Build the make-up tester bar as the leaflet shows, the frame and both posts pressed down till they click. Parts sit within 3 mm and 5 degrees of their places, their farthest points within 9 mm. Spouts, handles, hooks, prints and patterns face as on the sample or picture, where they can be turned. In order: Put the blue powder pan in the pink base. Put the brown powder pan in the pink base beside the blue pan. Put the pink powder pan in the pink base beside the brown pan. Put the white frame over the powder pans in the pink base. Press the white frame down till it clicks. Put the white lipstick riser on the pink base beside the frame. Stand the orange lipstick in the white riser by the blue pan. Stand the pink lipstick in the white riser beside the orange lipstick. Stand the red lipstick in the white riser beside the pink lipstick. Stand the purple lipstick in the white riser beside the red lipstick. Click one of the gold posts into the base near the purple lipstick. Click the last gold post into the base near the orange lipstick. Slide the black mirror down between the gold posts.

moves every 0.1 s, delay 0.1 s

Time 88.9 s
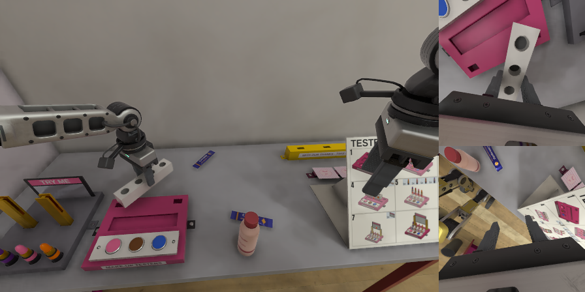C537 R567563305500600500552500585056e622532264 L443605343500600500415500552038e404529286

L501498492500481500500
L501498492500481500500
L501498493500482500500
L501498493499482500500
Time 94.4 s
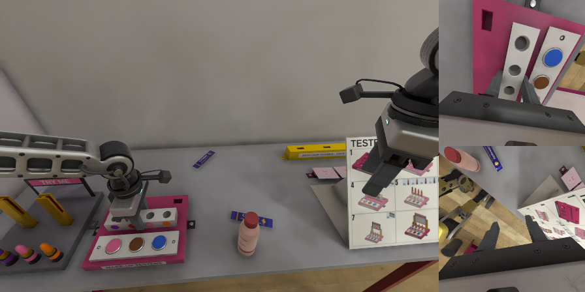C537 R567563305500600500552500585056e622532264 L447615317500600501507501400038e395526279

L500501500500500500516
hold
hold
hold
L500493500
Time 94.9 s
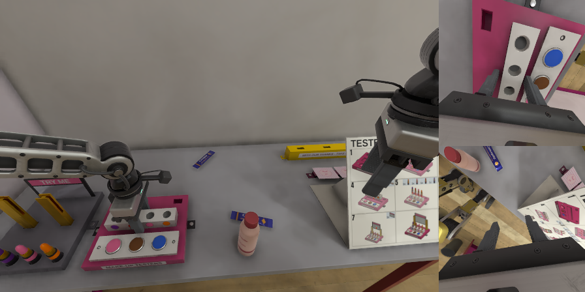C537 R567563305500600500552500585056e622532264 L447616317500600500507500400054e396526280

L500480500
L494469498500502500500
L485462492500505500500
L473465486500509500500e477482471
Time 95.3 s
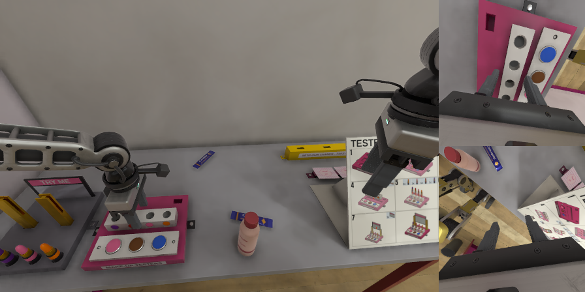C537 R567564305500600500552500585056e622532264 L445606316500600501505501400054e391520274

L463474481500513500500
L456483478499515500500
L454487477499516501500
L454489477500516501500e472515450
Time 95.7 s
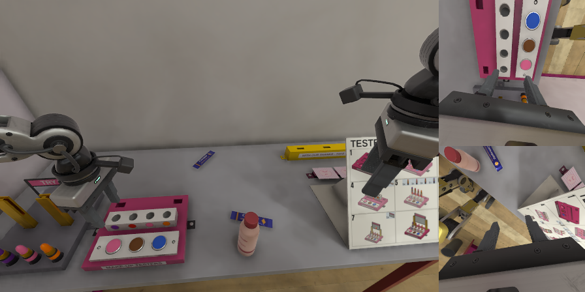C537 R567564305500600500552500585056e622532264 L428595308501600500485501401054e378519256

L454490476500516500500
L456496477499515500500
L460505480499513501500
L470513486500510501500
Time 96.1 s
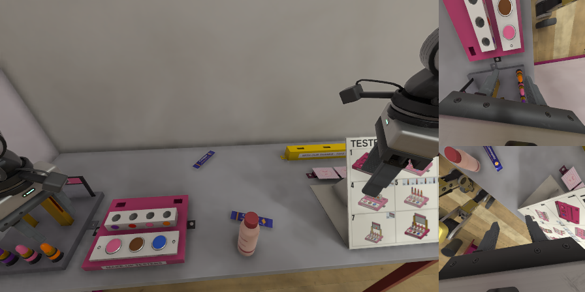C537 R567564305500600500552500585056e622532264 L408592298501600500463501407054e370527235

L485517493500505501500
L495514498
L499507500
L500502500500500500500
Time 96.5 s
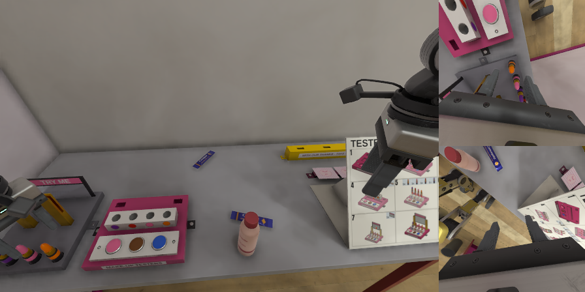C537 R567564305500600500552500585056e622532264 L402598295500600500456500410054e369529232

hold
hold
hold
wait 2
L500511500500500500484
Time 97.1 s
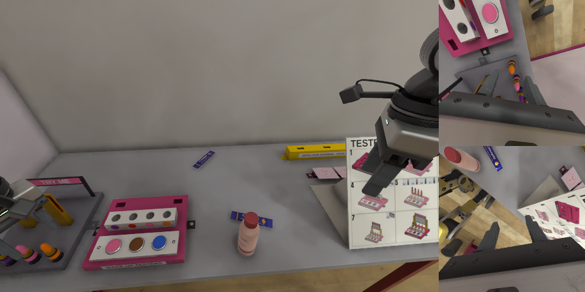C537 R567564305500600500552500585056e622532264 L402598295500600500456500410054e369529232

L500523501
L500529501
L500530500e500508507
L500526500
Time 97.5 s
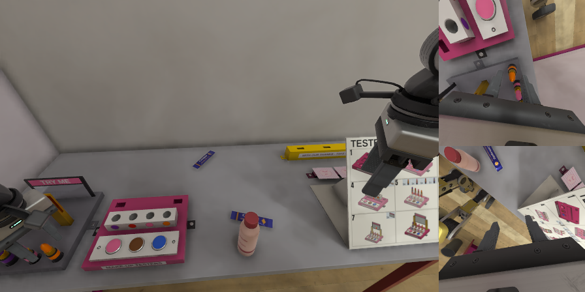C537 R567564305500600500552500585056e622532264 L402610295500600500456500410038e370531235

L500520500
L500510500
hold
L500500500
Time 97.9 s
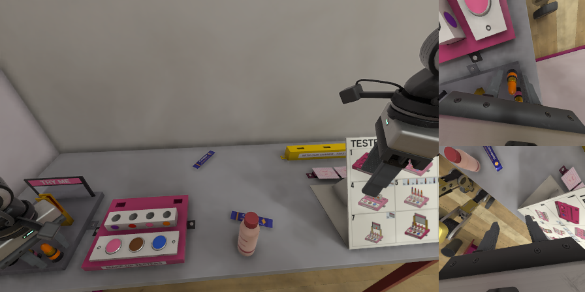C537 R567564305500600500552500585056e622532264 L402615295500600500456500410038e370533237

hold
L500500500500500500479
hold
hold
hold
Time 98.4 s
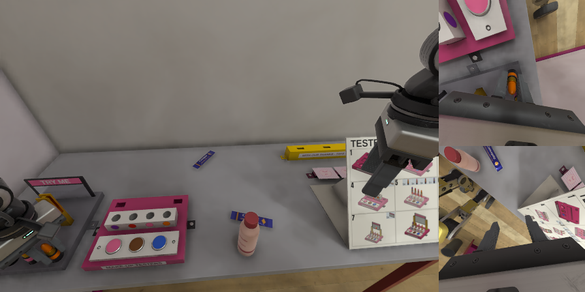C537 R567564305500600500552500585056e622532264 L402616295500600500456500410019e370533237

L500497500
L500486500500500500497
L503474501
L514466505
L526464510
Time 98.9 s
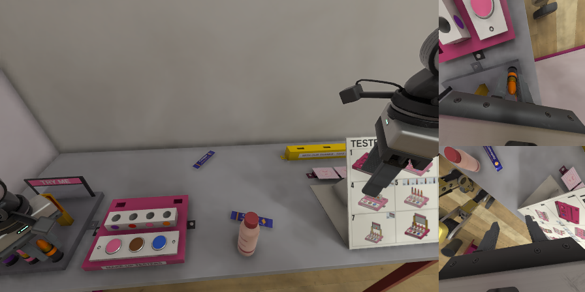C537 R567564305500600500552500585056e622532264 L403608295500600500457500410019e370531236

L538472515
L546484518e514484543
L550491519
L551493519
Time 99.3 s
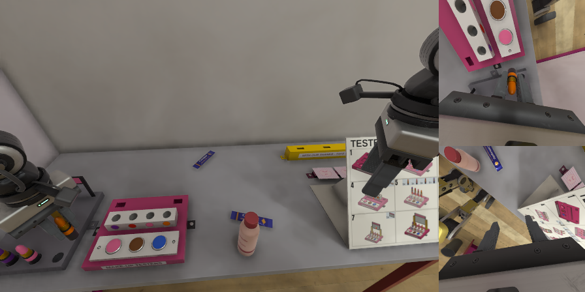C537 R567563305500600500552500585056e622532264 L421597302500600500456500410019e375525252

L551493519
L551493519
L551494520e535491542
L550496519
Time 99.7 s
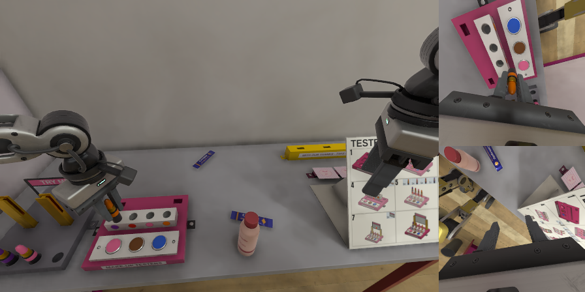C537 R567563305500600500552500585056e622532264 L444594311500600500456500410019e389521272

L545504518
L538513515
L524517509
L510518504
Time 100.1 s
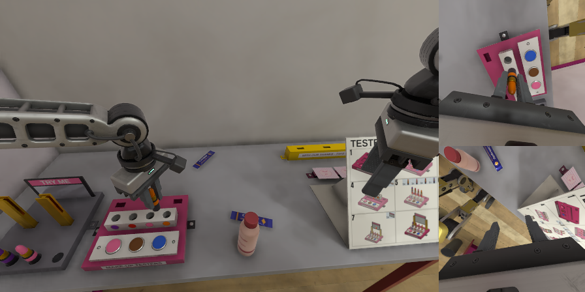C537 R567564305500600500552500585056e622532264 L462597318500600500456500410019e402523284

L501512501
hold
L500500500500501500500
hold
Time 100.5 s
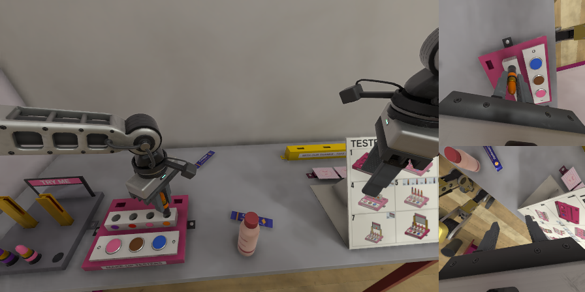C537 R567564305500600500552500585056e622532264 L463601318500600500456500410019e403525285

hold
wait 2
L500504500
L500509500
L500510500
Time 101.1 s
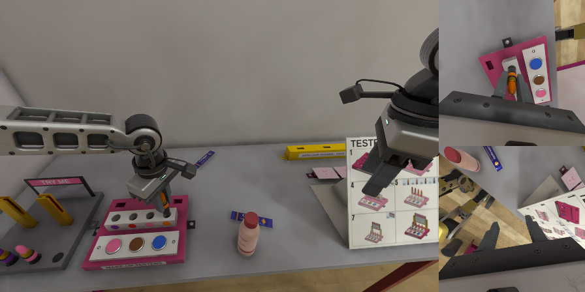C537 R567564305500600500552500585056e622532264 L463602318500600500456500410019e403526285

L500509500
L500510500
L500511500
L500511500
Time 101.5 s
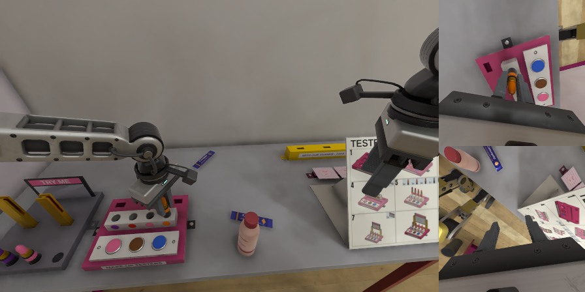C537 R567564305500600500552500585056e622532264 L463607318500600500456500410019e404528286

L500509500
L500505500
hold
hold
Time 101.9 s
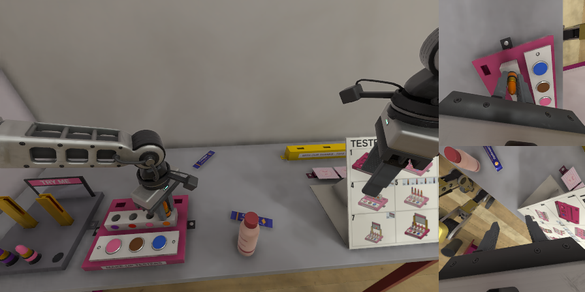C537 R567564305500600500552500585056e622532264 L463610318500600500456500410019e404529286

L500500500500500500518
hold
hold
hold
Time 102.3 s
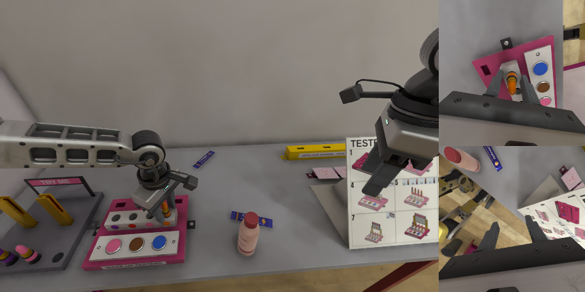C537 R567564305500600500552500585056e622532264 L463610318500600500456500410037e404529286

L500498500
L500487500
L500474500e498484497
L499461500e496476494
L495454498
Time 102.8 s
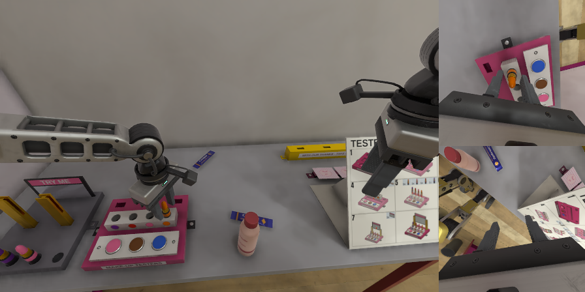C537 R567564305500600500552500585056e622532264 L463602318500600500456500410037e403523285

L481461493500498500500
L465473488500497500500
L454488485500497500500
L451498484500497500500
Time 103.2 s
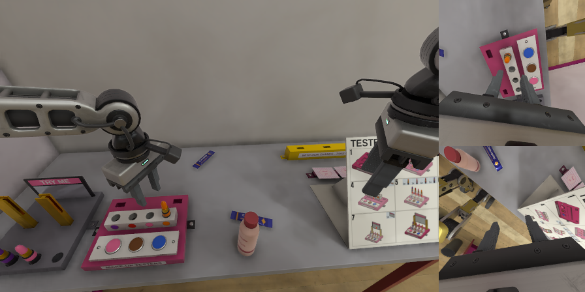C537 R567563305500600500552500585056e622532264 L452587315500600501458501409037e391518274

L450502484499497500500
L450503484499497500500
L450504483500496501500
L450504483500496501500e478508458
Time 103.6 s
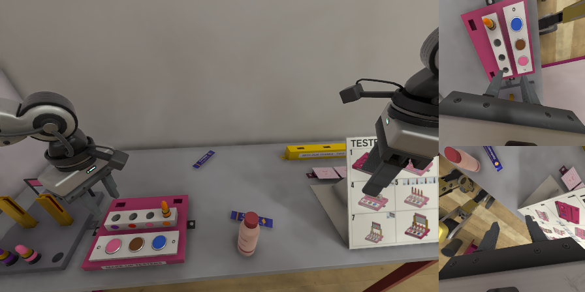C537 R567563305500600500552500585056e622532264 L430588308501600500463501407037e377522255

L450503483500497500500
L451503483500497500500
L451504484500497501500
L452506485499497501500
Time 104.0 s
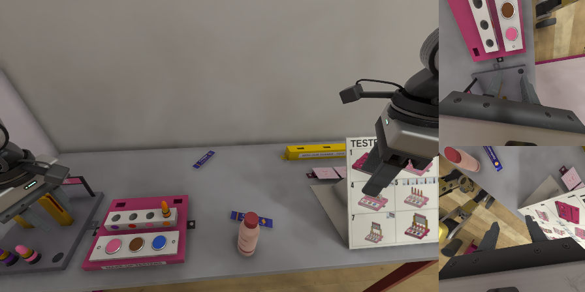C537 R567564305500600500552500585056e622532264 L408589300501600501468501405037e370528236

L457512486500497500500
L464520488500497500500
L477528493
L490534497
